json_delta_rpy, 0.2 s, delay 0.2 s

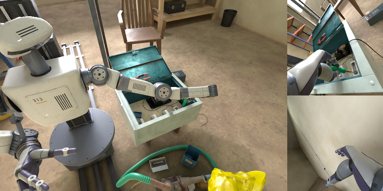R 498 53 818, 46 89 1, 80 -43 41, 96, tips 15 -12 123, 21 106 124, 4 106 125, -13 107 122, -28 104 102. L 150 765 393, -9 -24 -97, 95 26 -16, 9, tips 15 -33 124, 23 -54 124, 6 -60 125, -10 -43 56, -22 -41 51. Base. Camera 702 199 1200, -65 27 -71, 41 91 -2

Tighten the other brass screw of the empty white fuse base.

{"left": {"position": {"x": -0.4, "y": -3.0, "z": 1.4}, "grip": 0.00}}
